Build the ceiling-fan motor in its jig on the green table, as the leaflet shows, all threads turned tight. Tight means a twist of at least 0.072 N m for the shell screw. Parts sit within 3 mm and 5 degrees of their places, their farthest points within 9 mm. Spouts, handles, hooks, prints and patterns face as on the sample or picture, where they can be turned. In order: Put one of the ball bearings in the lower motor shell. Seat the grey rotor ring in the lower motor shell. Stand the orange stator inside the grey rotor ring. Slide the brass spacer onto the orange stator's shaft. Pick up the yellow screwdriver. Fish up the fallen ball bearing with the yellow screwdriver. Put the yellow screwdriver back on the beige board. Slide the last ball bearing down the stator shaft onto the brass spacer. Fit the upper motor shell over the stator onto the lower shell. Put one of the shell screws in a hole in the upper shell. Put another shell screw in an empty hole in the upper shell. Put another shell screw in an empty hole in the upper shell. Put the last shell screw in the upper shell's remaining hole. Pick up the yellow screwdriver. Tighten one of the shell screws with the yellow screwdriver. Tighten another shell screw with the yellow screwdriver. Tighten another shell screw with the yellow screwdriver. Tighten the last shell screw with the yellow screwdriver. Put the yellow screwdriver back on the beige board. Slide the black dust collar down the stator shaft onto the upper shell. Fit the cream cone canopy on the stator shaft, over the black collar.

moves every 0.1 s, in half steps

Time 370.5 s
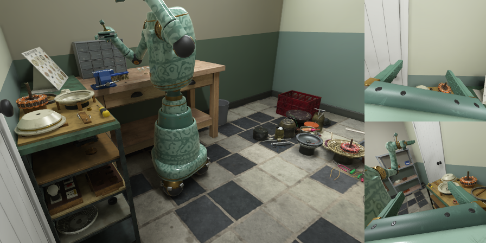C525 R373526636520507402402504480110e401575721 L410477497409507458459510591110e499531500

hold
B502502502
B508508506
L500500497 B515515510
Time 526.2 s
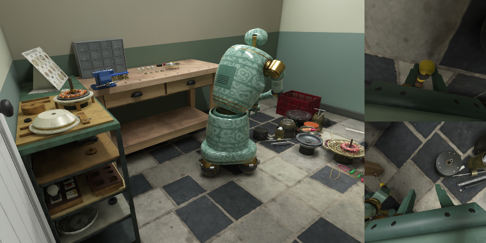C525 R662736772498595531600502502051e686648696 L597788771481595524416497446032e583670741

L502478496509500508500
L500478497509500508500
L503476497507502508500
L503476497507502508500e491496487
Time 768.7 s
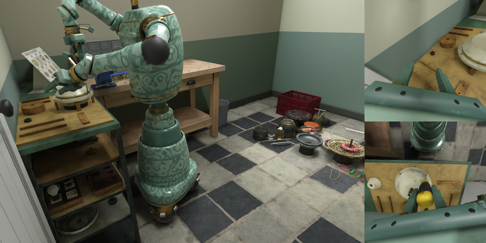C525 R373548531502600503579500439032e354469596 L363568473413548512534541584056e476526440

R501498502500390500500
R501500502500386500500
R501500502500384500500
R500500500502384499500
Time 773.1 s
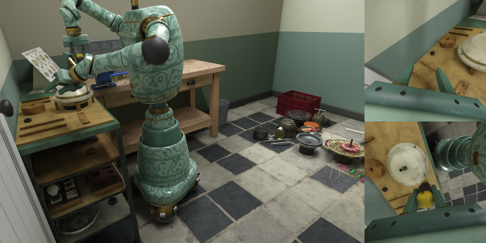C525 R373550531500600502594499533032e352471596 L363568473413548512534541584056e476527440

R500508503503622500500e522478492
R498508504503620500500e502500496
R498508504502620499500e499502498
R498506504502612499500e499502498
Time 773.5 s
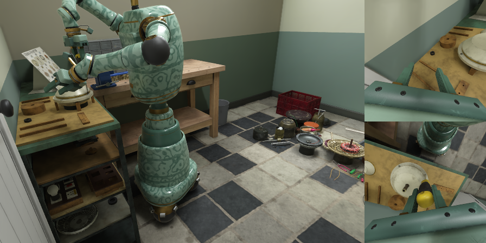C525 R373550531502600502585499447032e355468596 L363568473413548512534541584056e476526440

R500498503503570500500e496504501
R500490503503518500500
R500488503502458499500
R500492503502410499500
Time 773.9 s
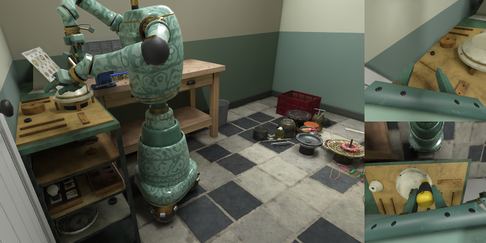C525 R373549531503600503575500434032e353470596 L362568473413548512534541584056e476526440

R500498500500388500500
R500500500500386500500
R501500502500386500500
R501500502500386500500
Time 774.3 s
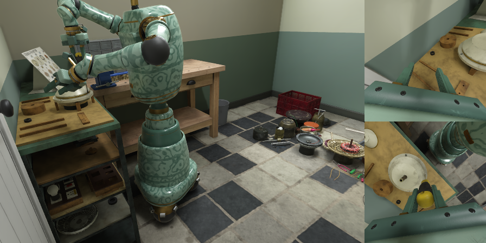C525 R373548531501600504600499503032e346480596 L362568473413548512534541584056e476526440

R501500502500384500500
R500500500502384499500
R498500501500384500500
R500500500500386500500
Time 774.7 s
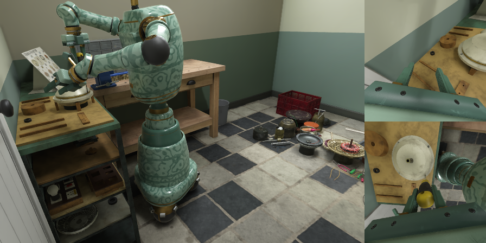C525 R373548531498600503553498585032e341492595 L362568473413548512534541584056e476526440

R501500502500384500500
R500498500500384500500
R500498500500386500500
R500500500500386500500
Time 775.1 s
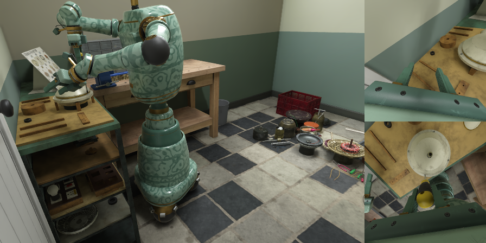C525 R373548531498600500468499595032e339503594 L363568473413548512534541584056e476526440

R500500500500386500500
R500500500500384500500
R500500500500384500500
R501500502500384500500e502530493
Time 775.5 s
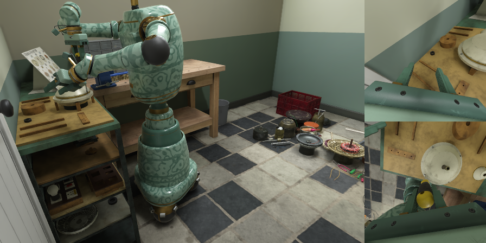C525 R373548531499600498412500547032e338514593 L362568473413548512534541584056e476526440

R503498500502384499500e500510500
R503498500502386499500e500504500
R502500499499386498500e500508500
R500502500499394498500e500508500
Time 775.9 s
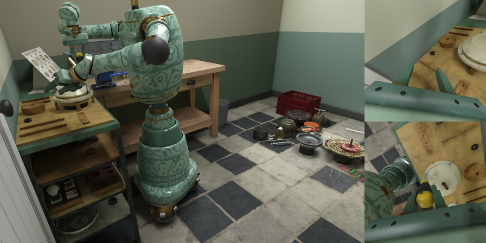C525 R373548531502600498412501452032e339516592 L363568473413548512534541584056e476526440

R501508502500432500500
R501514502
R501510502
R500508500500500500500
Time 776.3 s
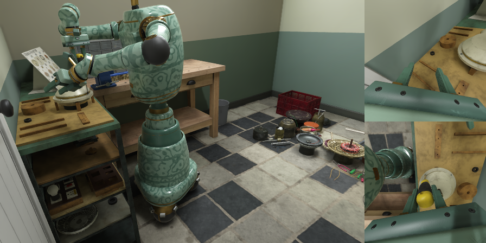C525 R373549531502600498430500428032e339518592 L363568473413548512534541584056e476526440

hold
hold
R500508500500550500500
R500508500500600500500
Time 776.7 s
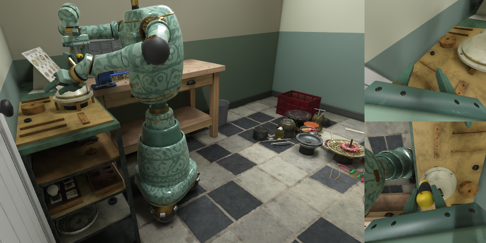C525 R373549531502600498427501431032e338516593 L363568474413548512534541584056e476526440

R498508501500618500500
R500508500501620502500
R500508500501620502500
R498508501501620502500
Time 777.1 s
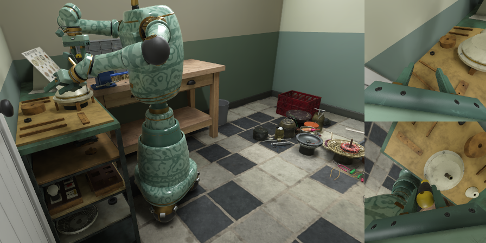C525 R373550531500600498402501521032e338504595 L363568474413548512534541584056e476526440

R498508501501620502500
R498508501501622502500
R498508501503622503500
R498508501503620503500
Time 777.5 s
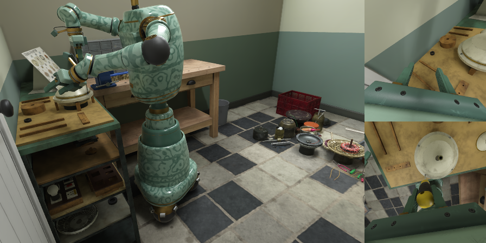C525 R373550531499600499445500584032e341492596 L363568474413548512534541584056e476526440

R498508501503620503500
R498508504503620503500
R498508504503620503500
R498508504503618503500
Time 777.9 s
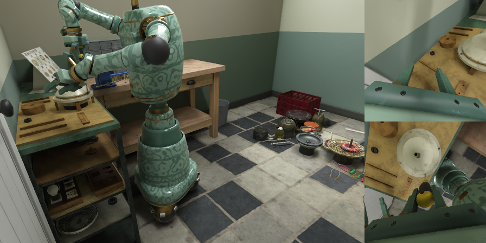C525 R373550531499600501540499592032e346480596 L363568473413548512534541584056e476526440

R498508501504620502500
R498508501504622502500
R500508503504620502500
R498508504501620502500e532464494
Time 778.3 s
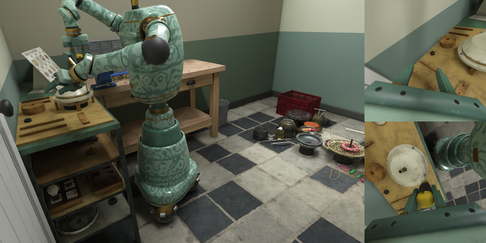C525 R373550531501600503596499527032e353470595 L363568473413548512534541584056e476526440

R498508504501620502500e516484497
R500508503503620500500e502500499
R500508503503620500500e499502498
R500506503503614500500e497502500
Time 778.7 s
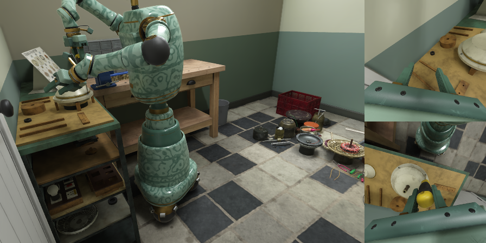C525 R373550531503600502582499443032e355468596 L363568473413548512534541584056e476526440

R500498503503572500500
R500488503503518500500
R500488503503458500500
R501494502500410500500
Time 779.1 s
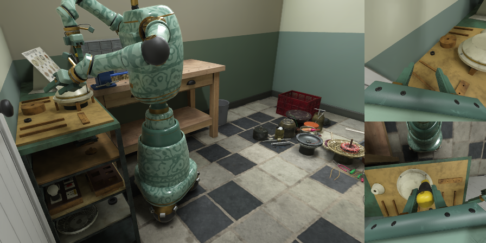C525 R373549531503600503571500430032e354469596 L363568473413548512534541584056e476526440

R498498501499390498500
R498500501500386500500
R501500502500386500500
R503498500500384500500
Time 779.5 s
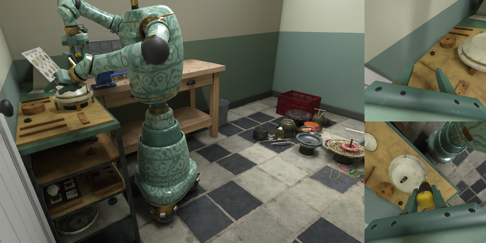C525 R373548531501600504600499508032e347479596 L362568473413548512534541584056e476526440

R501500502500384500500
R498500501502386499500
R500500500502386499500
R500500500500386500500
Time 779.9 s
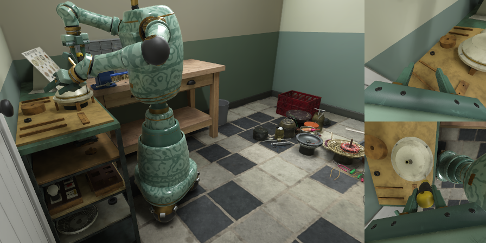C525 R372548531499600504566498575032e342490595 L362568473413548512534541584056e476526440

R501500502500384500500
R500500500500386500500
R500500500500384500500
R500498500500384500500
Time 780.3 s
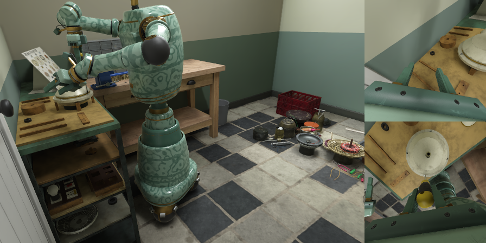C525 R373548531498600501485499599032e339502594 L363568473413548512534541584056e476526440

R500498500500384500500
R500500500500384500500
R500500500500384500500
R500500500502384499500e500538494
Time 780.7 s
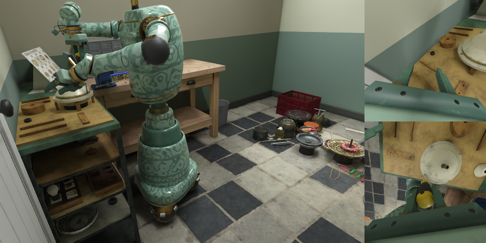C525 R373548531499600498409500542032e338513593 L363568473413548512534541584056e476526440

R503500500502384499500e500520497
R503498500499384498500e498508501
R503500500499384498500e500504500
R501502502500392500500e500502503
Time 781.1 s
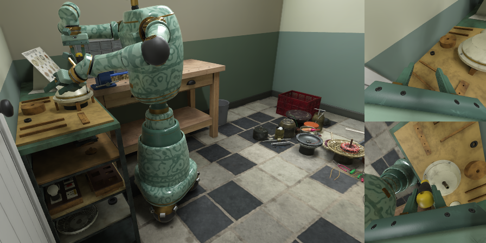C525 R373548531502600498410501457032e338516592 L362568473413548512534541584056e476527440

R501508502500434500500
R501514502500476500500
R500510500
R500508500
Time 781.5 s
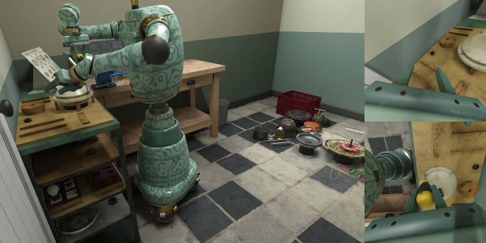C525 R373550531502600498426500432032e339517593 L363568473413548512534541584056e476526440

hold
hold
R498508501500550500500
R498508501500600500500
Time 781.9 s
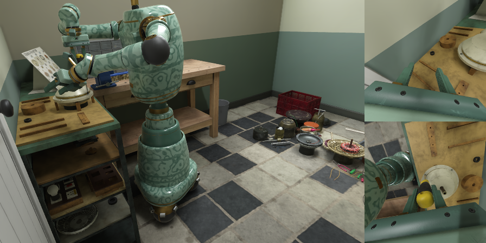C525 R373550531502600498418501443032e338516593 L363568474413548512534541584056e476526440

R500508500500618500500
R500508500501620502500
R500508500501620502500
R498508501501620502500
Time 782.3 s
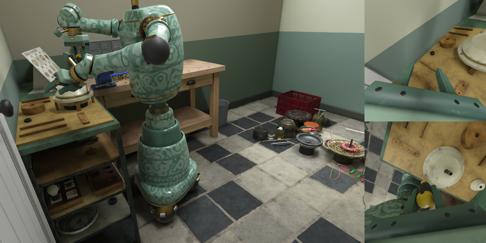C525 R373550531500600498407500538032e338503596 L363568474413548512534541584056e476526440

R497508500500620503500
R497508500501618502500
R497508500501618502500
R498508501500620503500
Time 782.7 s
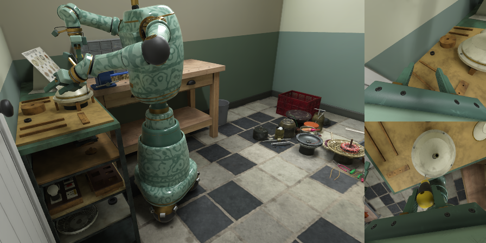C525 R373550531499600500470500595032e341491596 L363568473413548512534541584056e476526440

R498508501501622504500
R497508503503620503500
R497508503503620503500
R497508503503620503500
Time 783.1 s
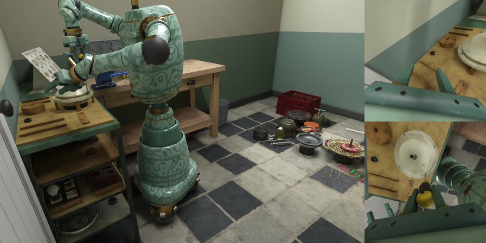C525 R373550531499600502555499584032e346480596 L363568473413548512534541584056e476526440

R498508504503622503500
R498508504503622503500
R498508504504620502500e543452489
R497508503504620502500e533466489
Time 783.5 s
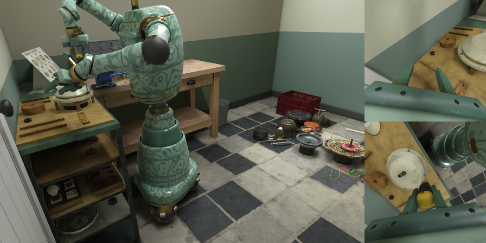C525 R373550531501600503599498510032e354469595 L363568473413548512534541584056e476526440

R500508503504620502500e513488494
R498508504504620502500e497504497
R498508504503620500500e491508502
R498506504503612500500e498502501
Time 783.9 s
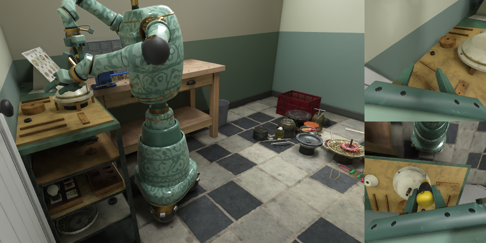C525 R373550531503600502578499438032e354468596 L363568473413548512534541584056e476526440

R500498503503572500500
R501488504503520500500e494506502
R501488504503458500500e473530502
R500494503500410500500
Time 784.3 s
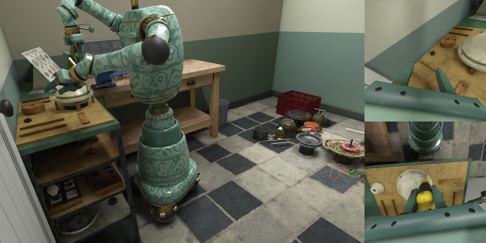C525 R373549532503600504574500432032e352471596 L363568473413548512534541584056e476526440

R498500501500390500500
R500500500500384500500
R500498500500384500500
R500498500500384500500
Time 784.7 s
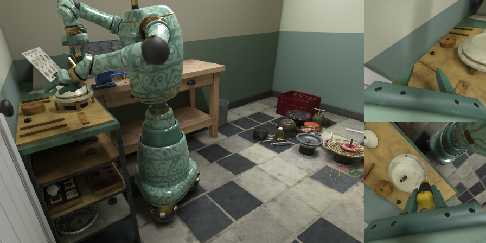C525 R373548531500600504599499513032e346481596 L362568473413548512534541584056e476526440

R500500500500386500500
R500500500502386499500
R500500500502384499500
R500500500500384500500
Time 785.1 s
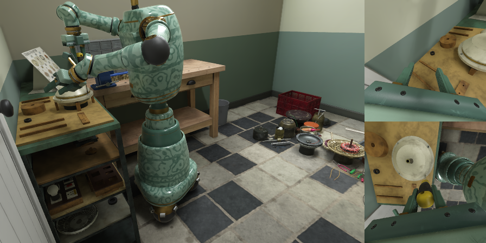C525 R373548531498600503554498584032e342492595 L363568473413548512534541584056e476526440

R501500502500384500500
R500500500500384500500
R500500500500384500500
R500500500500384500500
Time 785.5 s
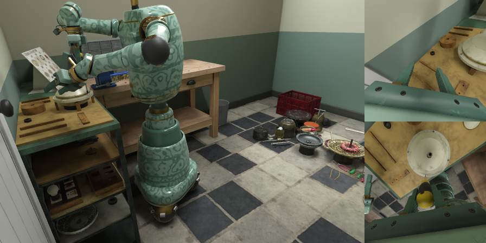C525 R373548531497600500469499595032e339503594 L363568473413548512534541584056e476526440

R500500500500384500500
R500500500500384500500
R500498500500384500500
R503498500500386500500e500528497
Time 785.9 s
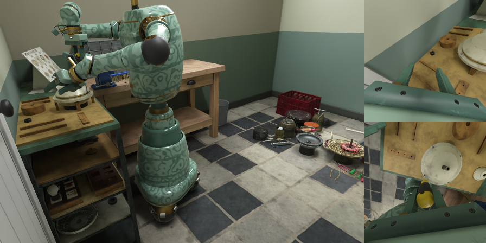C525 R373548531499600498407500537032e339514592 L362568473413548512534541584056e476526440

R503500500499386498500e498512501
R503500500499384498500e498506504
R500498500500386500500e500504500
R501500502500392500500e502510499
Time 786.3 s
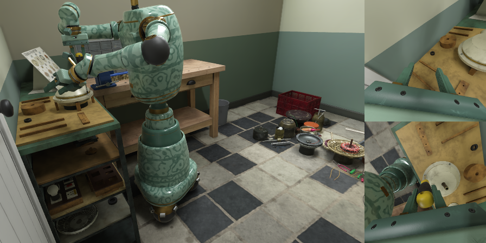C525 R373548531501600497407500463032e338516593 L362568473413548512534541584056e476526440

R501510502502432499500
R501516502
hold
R501508502500500500500
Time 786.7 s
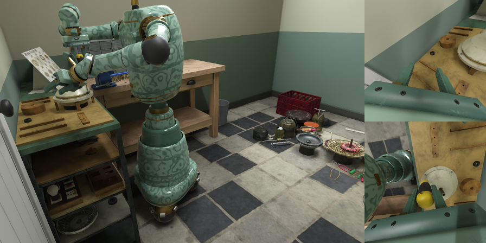C525 R373550531502600498423500437032e339519592 L363568473413548512534541584056e476526440

hold
hold
R500508500500550500500
R500508500500600500500
R500508500500618500500
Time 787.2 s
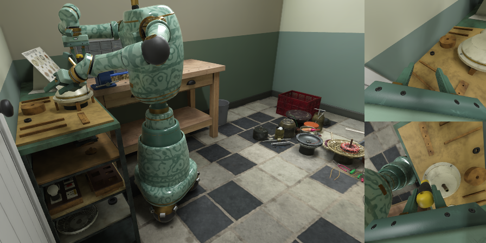C525 R373550531502600497405501467032e338514594 L363568474413548512534541584056e476526440

R500508500501620502500
R500508500501620502500
R498508501501620502500
R498508501501620502500e507452505
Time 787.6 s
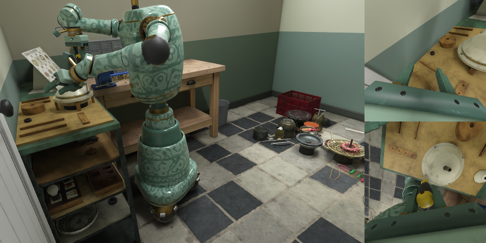C525 R373550531499600498415500552032e339501596 L363568474413548512534541584056e476526440

R498508501501620502500
R498508501501620502500
R498508501501620502500
R498508501503622503500
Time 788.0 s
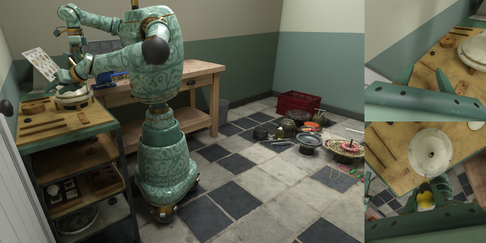C525 R373550531498600500486500599032e342490596 L363568474413548512534542584056e476526440

R498508501503622503500
R497508503503620503500
R498508504501620502500
R498508504501620502500
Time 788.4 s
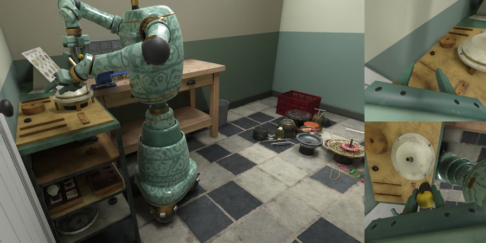C525 R373550531499600502568499573032e347479596 L363568473413548512534541584056e476526440

R500506503504620502500
R498506501504620502500e540450489
R500506503504620502500e535460491
R500506503503620500500e520478496
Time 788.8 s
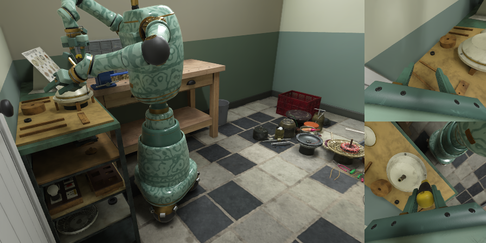C525 R373550531502600503600499493032e354469595 L363568473413548512534541584056e476526440

R498506504503620500500e506494498
R498506504503620500500e496504501
R500506503503612500500e491508505
R500496503503572500500
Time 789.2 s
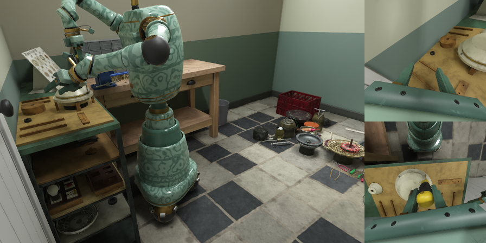C525 R373550531504600502567499426032e354469596 L363568473413548512534541584056e476526440

R500488503503520500500
R500488503501458502500
R501494502500410500500
R501498502500390500500
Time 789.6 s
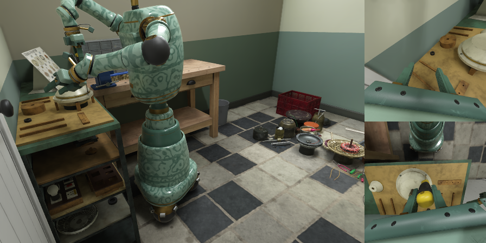C525 R373549531503600504577500436032e351472596 L363568473413548512534541584056e476526440

R498500501500384500500
R500500500500384500500
R501500502500386500500
R501498502500386500500
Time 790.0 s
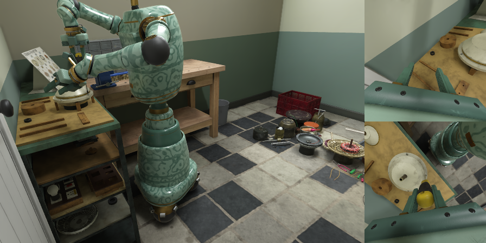C525 R373549531500600504598499518032e345483596 L363568473413548512534541584056e476526440

R500500500502384499500
R500500500502384499500
R500500500500384500500
R501500502500384500500
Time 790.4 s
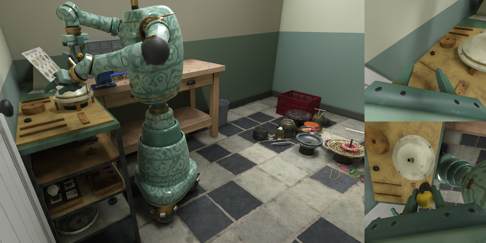C525 R373549531498600504558498581032e341494595 L362568473413548512534541584056e476526440

R501500502500384500500
R500500500500386500500
R500498500500384500500
R500498500500384500500
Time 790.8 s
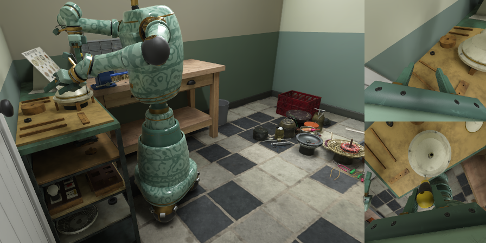C525 R373549531497600501475499597032e339505594 L363568473413548512534541584056e476526440

R500500500500384500500e498560491
R502500499500386500500
R502500499502384499500e500534497
R501500502502386499500e500510500
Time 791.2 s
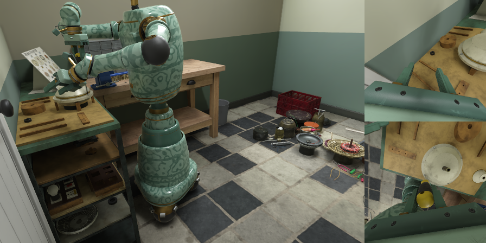C525 R373548531498600498410500543032e339515592 L362568473413548512534541584056e476526440

R501498502500384500500e497502505
R501498502499384498500e498506504
R501502502499392498500e500506503
R503510500500434500500
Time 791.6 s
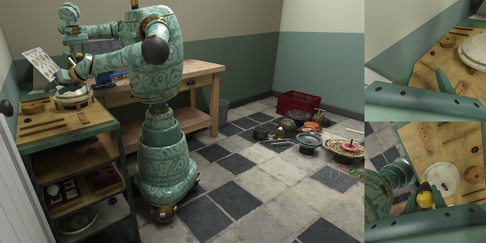C525 R373549531502600497413500451032e338516593 L362568473413548512534541584056e476526440

R503514500500476500500
R500510500
R498508501500500500500
hold
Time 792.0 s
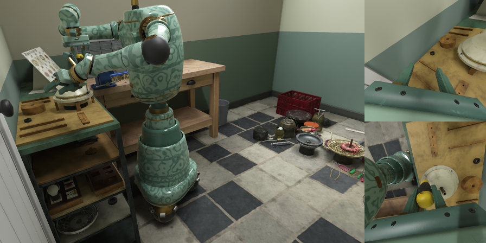C525 R373550531502600497419500441032e338518593 L363568474413548512534541584056e476526440

hold
R500508500500550500500
R500508500500598500500
R500508500500618500500
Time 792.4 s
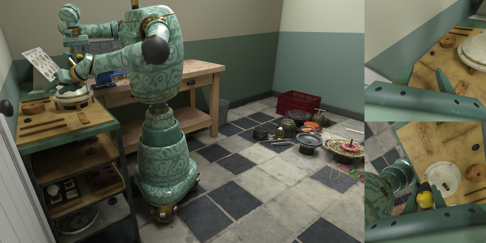C525 R373550531502600497407501463032e338514594 L363568474413548512534541584056e476526440

R500508500501620502500
R500508500501620502500
R498508501501616502500e505454503
R498508501501596502500e507464499
